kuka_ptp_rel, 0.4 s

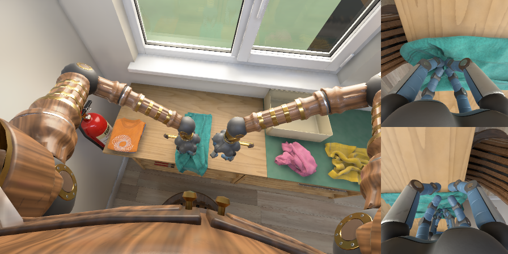R joints 34 82 -135 121 53 -53 -33, 433 -98 928, 0 9 -100, -70 71 6, 32, tips 0 -26 179, 26 0 179, 0 26 179, -26 0 179. L joints 33 70 -132 111 51 -61 -39, 443 77 864, 0 -2 -100, 71 70 -1, 7, tips 0 13 179, 13 0 180, 0 -13 180, -13 -1 180. Torso joints 566. Base. Camera 101 10 1791, 46 7 -88, 15 -99 0

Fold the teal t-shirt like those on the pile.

R: PTP_REL {A1 0.00, A2 -0.01, A3 0.00, A4 0.05, A5 -0.07, A6 -0.05, A7 0.07}
R: GRIP(32.3)
L: PTP_REL {A1 2.78, A2 2.14, A3 0.39, A4 4.28, A5 0.48, A6 0.31, A7 -0.11}
L: GRIP(0.0)
